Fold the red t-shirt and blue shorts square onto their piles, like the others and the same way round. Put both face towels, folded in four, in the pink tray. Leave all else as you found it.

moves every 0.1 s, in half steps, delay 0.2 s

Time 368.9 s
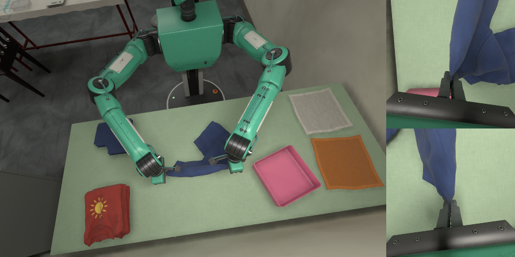C566 R453709283505600500513500401003e397642360 L532700288502599487487513598004e574634379

R500496503
hold
hold
hold
hold
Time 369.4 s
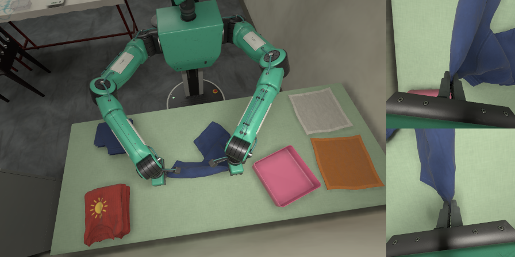C566 R453709283505600500513500401003e398643360 L532701287502599486487514598004e572636378

R502498501
hold
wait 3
B501499500
B508495500
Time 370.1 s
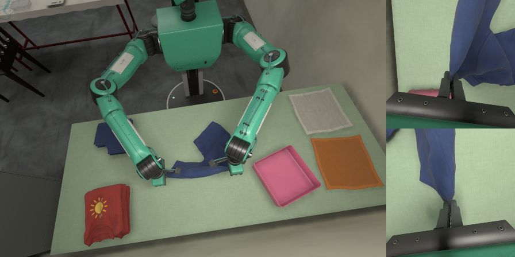C566 R453710282505600500513500401003e399643360 L532701287502599486487514598004e572636378

B520488499
R498502499502500501500 L498502499502500501500 B531480499
R496506495 B539475499
B541474499
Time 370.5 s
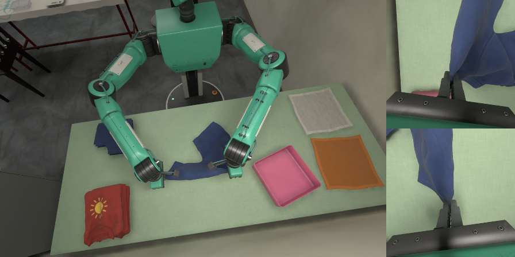C566 R451709278504600500513499401003e397643356 L530700282501599486487514598004e570636374

B538476498
L503492507 B529481498
B517489499
hold
